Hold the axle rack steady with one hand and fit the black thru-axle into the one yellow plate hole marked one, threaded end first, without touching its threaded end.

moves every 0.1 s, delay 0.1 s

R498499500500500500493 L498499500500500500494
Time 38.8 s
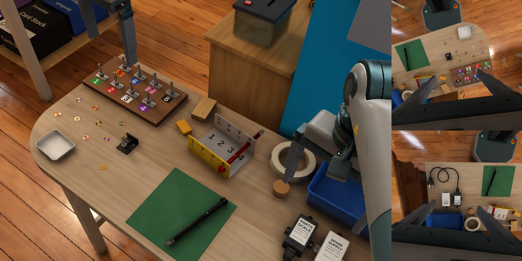C550 R551649330500600500429500570128e533592248 L450637421500600500429500570128e374580457

R496503504500503502500 L503503495
R492510510500509505486 L510510486500501500491
R487519519500516508500 L521520475
R482528526500521512485 L529528465500502499490
R478534533500526514500 L535534458500502499500
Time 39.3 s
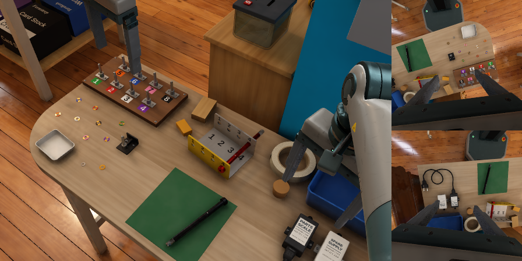C550 R548655336491600501441494581092e534595253 L457643414500600500429500571103e383584454

R475537536500529516486 L538536454501503499489
R474536539500530517500 L539538452
R475535540500531517488 L539538452500503499489e552520471
R479532542500531517500 L539538452
R483528545500531517491 L539537452500503498490
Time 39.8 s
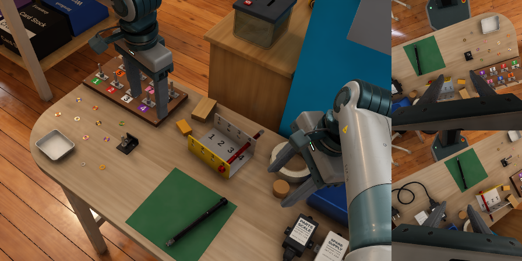C550 R538672354467594510487485598066e535606265 L475660393500600500432499574081e406593442

R488521548500531517500 L539537452
R493515551500531517492e496518533 L540538452501503498489
R496511553500531516500 L540538453
R499509554500531516493 L540538452500503499491
R500508552500530516500 L538536454500503499500
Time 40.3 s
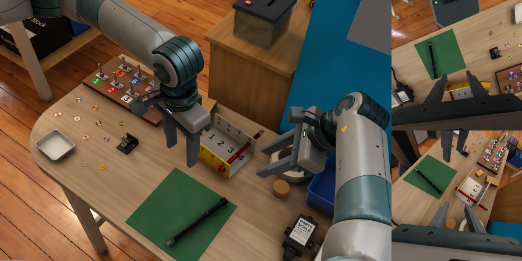C550 R535680377452583529538490592042e533614279 L493678371500600501435499576051e426604422

R501506549501528515496 L536534456500503498495
R501504542501523512500 L531530462e527518454
R500503533501518509500 L525523470
R500501521500512506500 L516514481
R499500511
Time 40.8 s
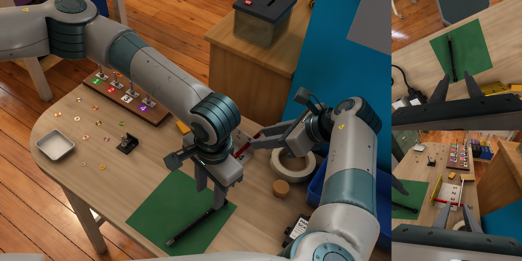C550 R536683394450574546567500574038e530620288 L506691354501600501437500578046e437612403

L501501498500501499500
R499499501501501499500
hold
hold
R499498499500500500500
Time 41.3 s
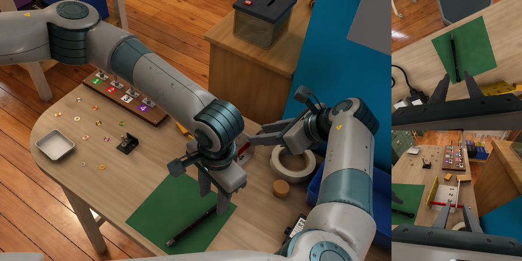C550 R536683395451573547569500572038e530621288 L507691354501600501438500578046e437612402

hold
hold
R498499500 L498498500
L497498500
hold
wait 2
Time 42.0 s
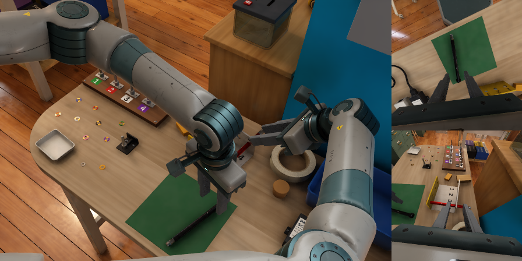C550 R536683395451573547569500572038e530621288 L507691354502600501438500578046e437612403

R496506501500500500494 L499507500500499500495
R494514503500500500486 L499516501500499500490
R492521505 L499524500
R492522506500500500496 L499526501500500499496
R492519505 L498523501
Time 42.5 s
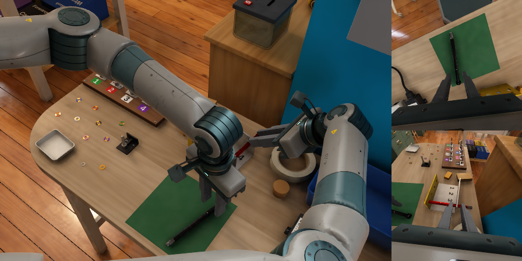C550 R535689397450573547569500572020e529624290 L507699354501600501437500578032e436617401

R494514503 L498518501
R496507502 L499510500
L499504500501500500500
R498500500
R499499499500500500480 L498499500500500500468
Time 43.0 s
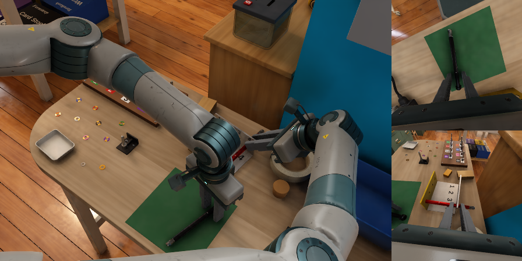C550 R533693398451573547569500572020e528626292 L507704354502600501437500578032e436620400

hold
hold
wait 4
R498498500
R497497500
hold
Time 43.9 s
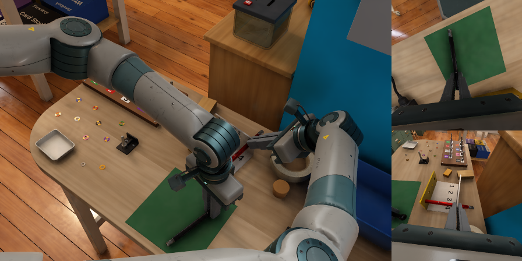C550 R534694398451573547569500572004e528626291 L507704354502600501437500578010e436620400

R497497500
hold
R498497500500500500500
hold
L499498500
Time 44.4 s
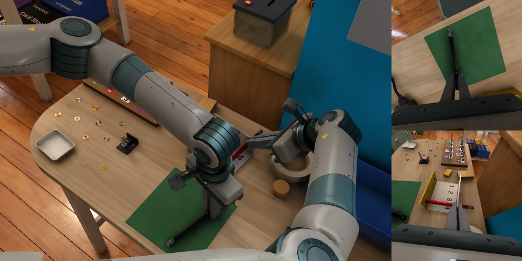C550 R533693398451573547569500572004e528626291 L507704354502600501437500578010e436620400

L499488500
L499474500e503483503
L498455500
L497443500500502500500
L493449501500512500500
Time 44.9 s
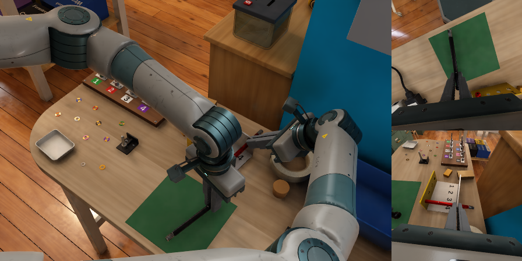C550 R533693398451573547569500572004e528626291 L507694354502600501437501578010e436615402

L487467503500524501500
L483485506501534501500
L481495506500538501500e493494514
L481498506500540501500e493493514
L481499506500540501500e492495514
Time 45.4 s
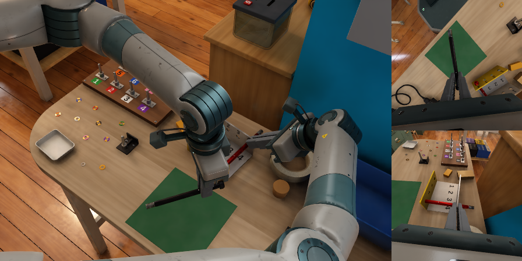C550 R533693398451573547569500572004e528626291 L501682357502600501482500598010e434605410

L480499506501539501500
L480499506501539500500
L480499506500539500500
L481499506500540501500
L481498506500539501500
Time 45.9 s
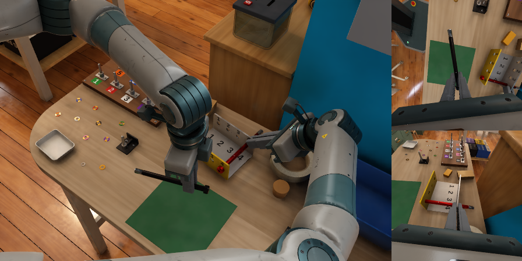C550 R533693398451573547569500572004e528626291 L492683360502600500542499591010e429604417

L481499506501539501500
L481499506501539501500e491494512
L481499507500540501500e491494512
L480498506500540501500e491493512
L480499506500539500500
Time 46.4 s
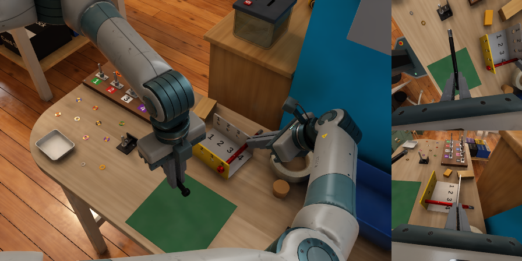C550 R533693398451573547569500572004e528626291 L485682362501600500584499554010e426602422

L481499506500539500500
L481499507501539501500
L481499506501540501500
L481499506501540501500
L481499506500539500500
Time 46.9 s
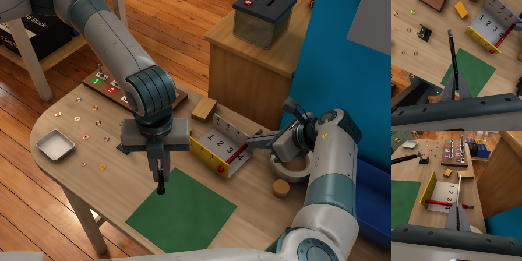C550 R533693398451573547569500572004e528626291 L476682365500600500599500489010e421600428

L480499506500539500500e489496511
L480500506500539500500e490496510
L481503507500539501500e491496509
L486519505500529501500
L492535504500517500500
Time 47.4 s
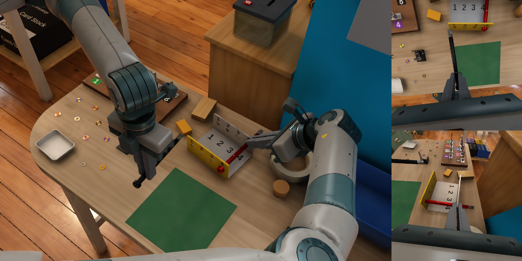C550 R533693398451573547569500572004e528626291 L469684368500600500579500439010e417598432

L499540505
L504531507
L505517507
hold
hold
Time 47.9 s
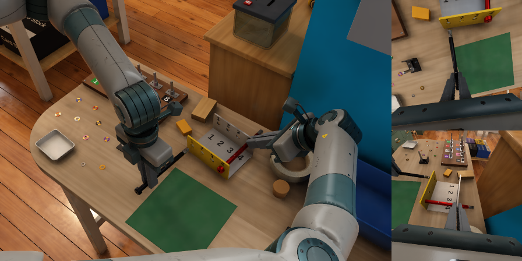C550 R533693398451573547569500572004e528626291 L470697371500600500573500432010e416607432

R498498499
hold
L499499500500501500500
L500499501
L502499503
L503499504
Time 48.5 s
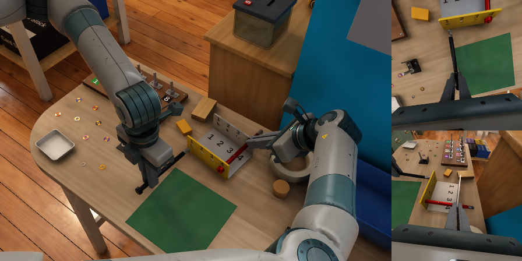C550 R533693398451573547569500572004e528626291 L470697371500600500572500431010e416607432

L503499505
L503499505
L503498505
L503498505
L504499505
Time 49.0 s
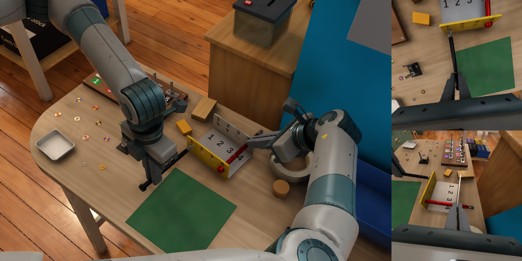C550 R533693398451573547569500572004e528626291 L472697373500600500572500431010e416607432

L504499504
L503499504
hold
L500499501
hold
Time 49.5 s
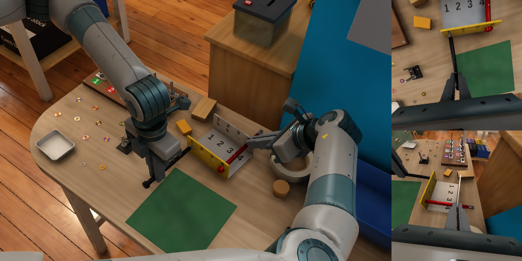C550 R533693398451573547569500572004e528626291 L474697375500600500572500431010e416607432

hold
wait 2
L503499504
L508499509500501500500
L513498514
L517499518
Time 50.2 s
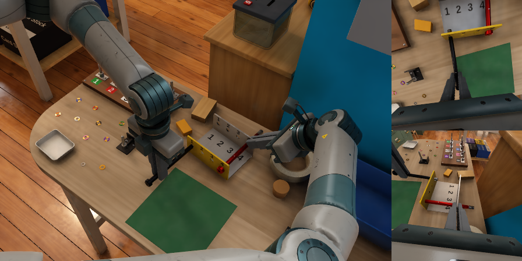C550 R533693398451573547569500572004e528626291 L476697377499600500572500431010e416607432

L520499521
L521499523e503499497
L519499521e503498497
L516499518
L513499515
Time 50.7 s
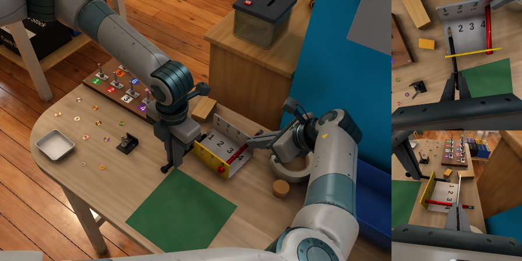C550 R533693398451573547569500572004e528626291 L486697387499600500572500431010e417606431

L512499513
L509499510
L507499508
L505499506
L504499505
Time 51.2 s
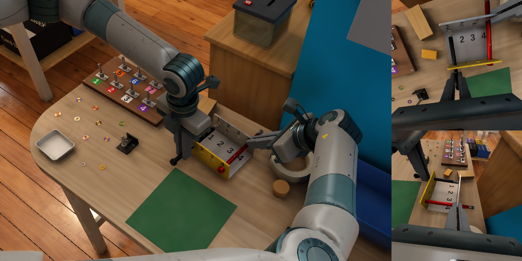C550 R533693398451573547569500572004e528626291 L490697392499600500572501431010e418607430

L504499505
L504499505
hold
hold
hold
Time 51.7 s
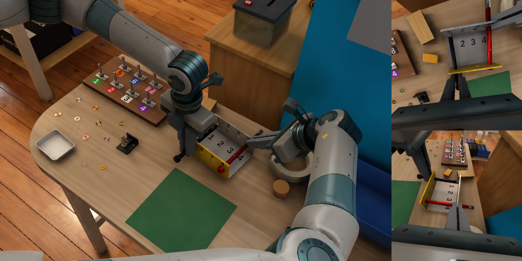C550 R533693398451573547569500572004e528626291 L492697394499600500572501431010e418607430

L499499499500500500522
hold
hold
hold
L497499500
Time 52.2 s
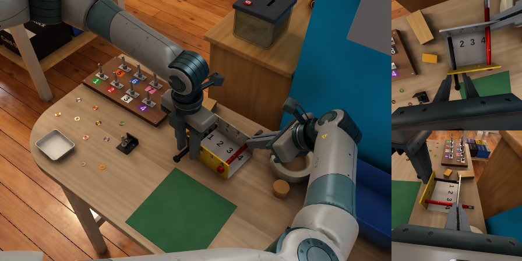C550 R533693398451573547569500572004e528626291 L492697393499600500572501431032e419607429

L492498494
L485498486
L478498478
L474499474e496499504
L476499476e497498503
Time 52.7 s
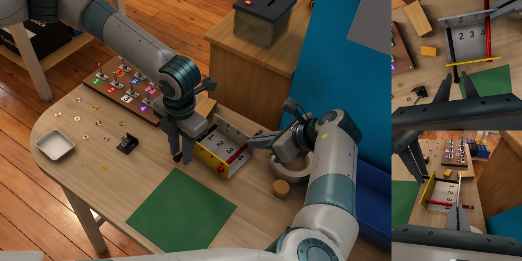C550 R533693398451573547569500572004e528626291 L486697387500600500572501431032e417607431

L481499481
L488499489
hold
hold
L498499500500500500468
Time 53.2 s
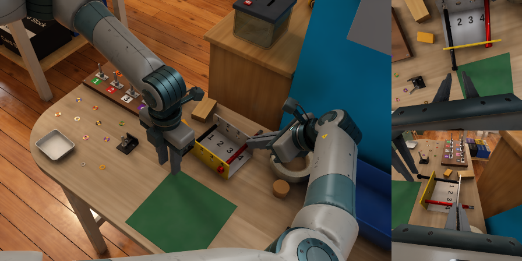C550 R533693398451573547569500572004e528626291 L481697382499600500572501431032e416606432

hold
hold
hold
L499499501
L502499503
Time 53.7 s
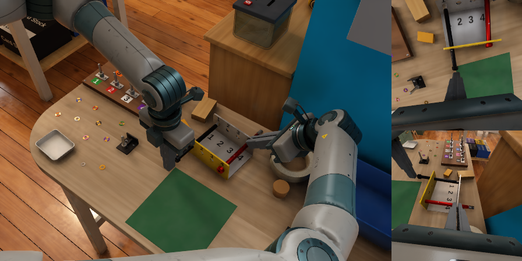C550 R533693398451573547569500572004e528626291 L481697382499600500572501431000e416606432

L505499506
L508499510
L510499512
L513499515
L514499516
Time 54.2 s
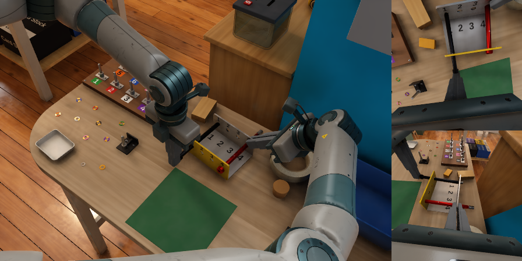C550 R533693398451573547569500572004e528626291 L485697386499600500572501431000e417606431

L513499516
L512499514
L509499511
L507499508
L505499506
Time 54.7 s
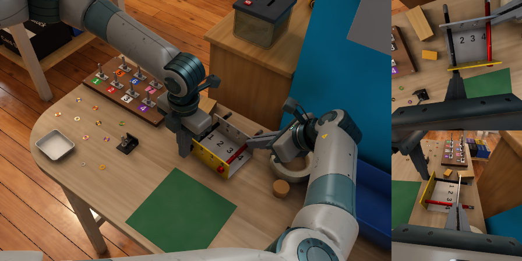C550 R533693398451573547569500572004e528626291 L491697393499600500572501431000e418607430

L503498504
hold
L500499501
L500499501
hold
hold
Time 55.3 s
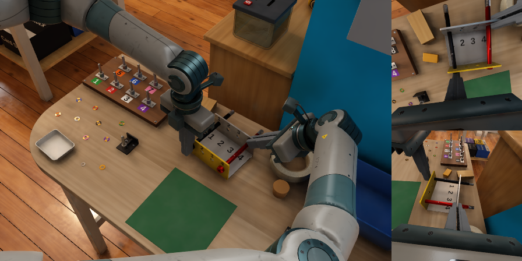C550 R533693398452573548570500572004e528626291 L492697393499600500572501431000e418607429

L497499498
R497498499500499500528 L496499496
hold
L497499498
hold
R499498500500500500503 L497498499
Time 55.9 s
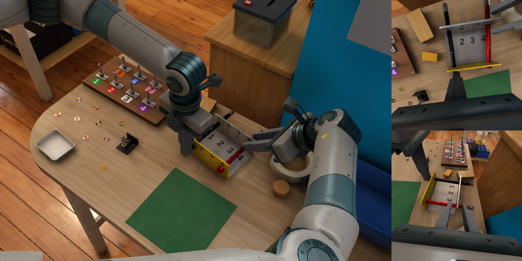C550 R533693398451573547569500572032e528626291 L491697393499600500572501431000e418607430

R500493499 L495496497
R501486496500500500508 L491491493500500500525
R500476492 L484479487e496486506
R497469488500500500514 L477467482500500500538e494478509
R489466482 L473457479e493472510
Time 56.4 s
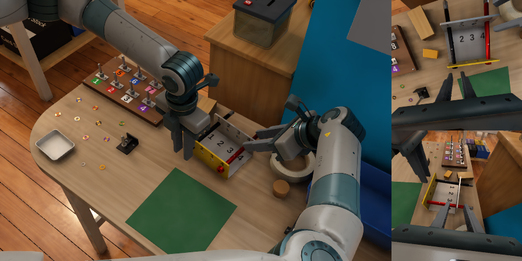C550 R534688396451573547569500572056e530623287 L488693389500600500572501431040e417602432

R482468478500500500507 L472454479500500500513e493472509
R480474478 L475459481e494475507
R483480483 L480468486
R489487490 L488481492
hold
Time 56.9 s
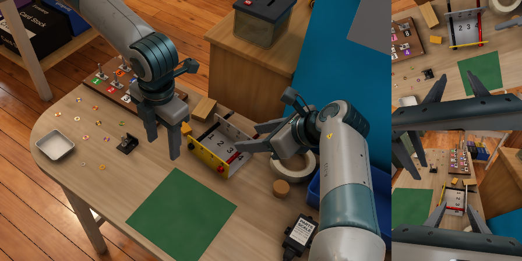C550 R527676388452573548570499572064e532618275 L477676381501600501572500431064e414592435

hold
hold
hold
hold
hold
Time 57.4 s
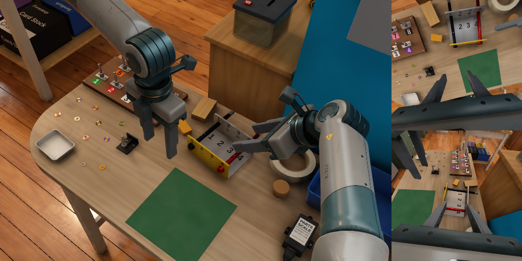C550 R527675387451573547569500572064e532618275 L477675381500600501572501431064e414592435

hold
hold
hold
hold
hold
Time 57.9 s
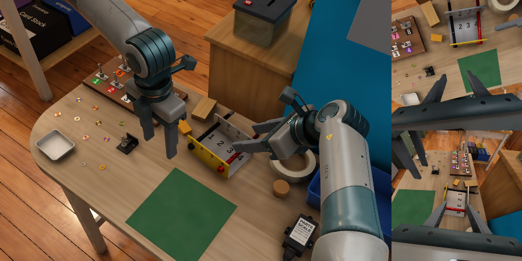C550 R527675387451573547569500572064e532618275 L477675381500600501572501431064e414592435

done
